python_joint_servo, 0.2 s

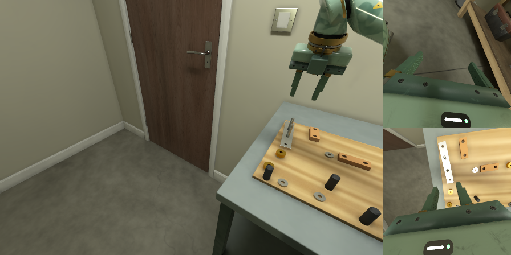R joints 130 57 -91 79 -142 135 14, 583 -432 1042, 14 -14 -98, -70 -72 0, 42. L joints -1 26 -47 36 78 -78 46, -113 357 383, -86 -8 -51, -27 91 31, 110. Torso joints 184. Base. Head -14 34. Camera 224 -22 1233, 80 -20 -56, -25 -97 0
right.servo_j([2.264, 0.990, -1.584, 1.384, -2.481, 2.364, 0.246])
right.gripper.move(0.042)
left.servo_j([-0.025, 0.457, -0.817, 0.635, 1.363, -1.353, 0.797])
left.gripper.move(0.110)
torso.move(0.184)
base.move(0.000, 0.000, 0.000)
head.move(-0.248, 0.599)

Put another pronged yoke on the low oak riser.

right.servo_j([2.250, 0.956, -1.591, 1.270, -2.479, 2.324, 0.193])
